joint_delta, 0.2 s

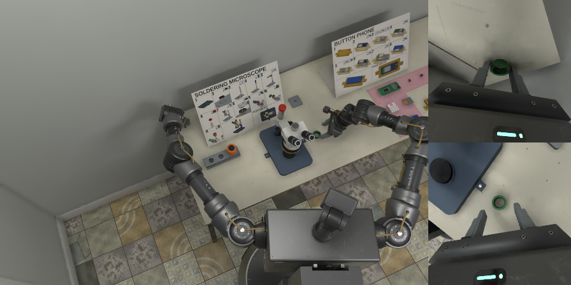R joints 107 27 -121 92 -42 17 -94, 602 -133 64, 11 39 -91, 96 -26 0, 60. L joints 96 44 -125 44 -45 33 -104, 693 536 18, 35 -20 -91, 50 86 0, 44. Torso joints 594. Base. Camera -236 277 1704, 43 6 -90, 1 -100 -6

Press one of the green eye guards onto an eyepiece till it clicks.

L500500500500500500500481 B500500500
